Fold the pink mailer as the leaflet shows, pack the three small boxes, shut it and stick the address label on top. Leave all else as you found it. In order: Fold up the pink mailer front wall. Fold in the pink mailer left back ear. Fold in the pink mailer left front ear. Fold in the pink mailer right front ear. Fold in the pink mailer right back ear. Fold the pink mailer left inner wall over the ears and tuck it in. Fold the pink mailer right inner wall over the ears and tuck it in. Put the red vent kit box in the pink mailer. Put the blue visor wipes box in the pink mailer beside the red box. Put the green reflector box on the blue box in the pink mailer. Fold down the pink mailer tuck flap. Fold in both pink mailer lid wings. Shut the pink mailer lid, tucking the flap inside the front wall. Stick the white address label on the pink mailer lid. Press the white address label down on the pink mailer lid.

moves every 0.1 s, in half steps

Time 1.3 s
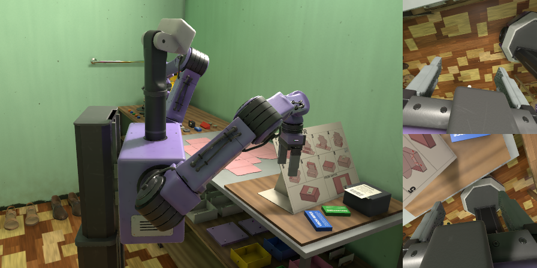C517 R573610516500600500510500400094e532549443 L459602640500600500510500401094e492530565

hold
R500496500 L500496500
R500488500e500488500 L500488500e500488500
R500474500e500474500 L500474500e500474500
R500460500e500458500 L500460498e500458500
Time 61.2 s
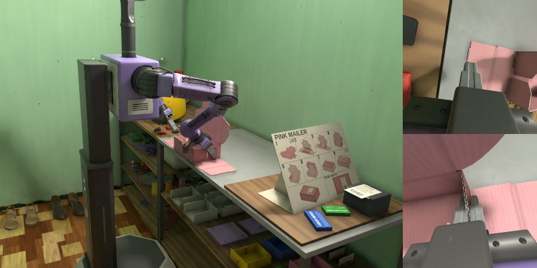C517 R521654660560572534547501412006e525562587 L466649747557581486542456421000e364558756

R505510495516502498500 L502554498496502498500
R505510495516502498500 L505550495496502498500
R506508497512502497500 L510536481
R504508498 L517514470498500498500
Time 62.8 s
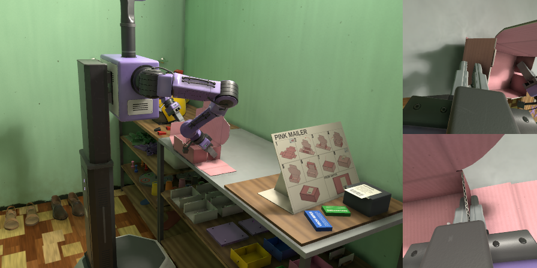C517 R521654659559573534547503412006e525561586 L479632722558579483541453422012e377554761

R504508504501500488500 L538508429
L538524431500500500535
L537536435506500503500
R506508501503502492500 L535542438513500507507
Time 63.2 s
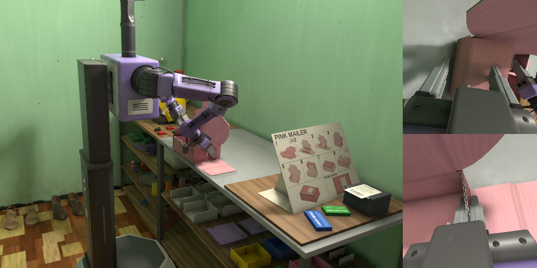C517 R521654660560573533548501412006e525562587 L486635709558580484542454422070e394554764

L528546448521500512500
L521546459530500517492
L512542479537500520500
L503538494539500522484
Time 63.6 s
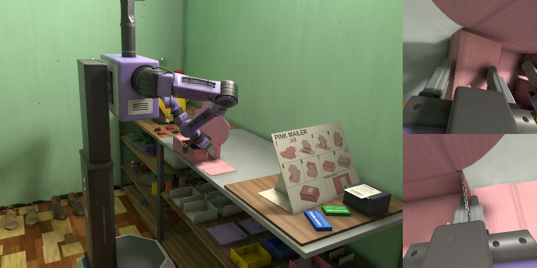C517 R521654660560573533547501412006e525562587 L490643701551586497545471416064e416556761

L496538504541500521500
L496544504537502522493
L497540506528502517500
L499540506515500510497
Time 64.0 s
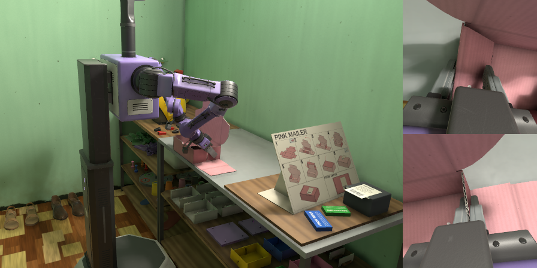C517 R521654659561573533547501412006e525562588 L489649702540590518546496411050e431557755

L501538506
L500540504
L499534506500500500497
L497528508500500502493e494520501
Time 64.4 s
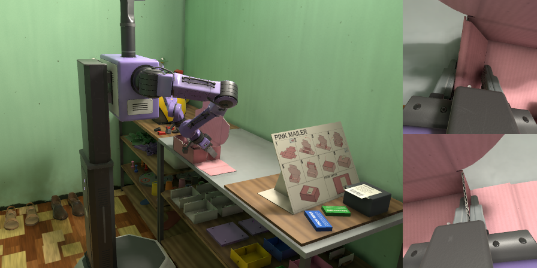C517 R521654659561572533547501412006e525562587 L489655703539590520547500412045e434560753

L497518508e491512505
L497512508498500502490
L495506513500500500492
L495504511500500500490
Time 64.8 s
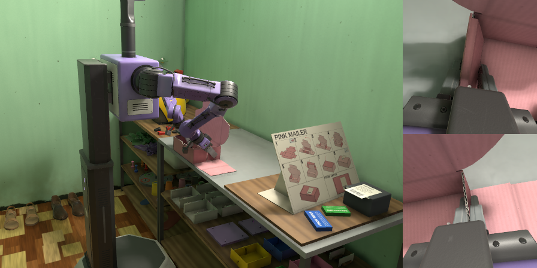C517 R521654659561572533547501412006e525562587 L488656704539590520547499412033e432561754

L495502513
L494502515500500502490
L496502515502500504490
R504508504 L496500517
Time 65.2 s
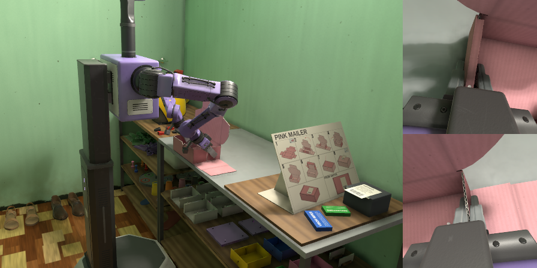C517 R521654659561572533547501412006e525562587 L487656705540590519547498412019e430561755

L497502512
hold
R506508501
L499502508502500502492
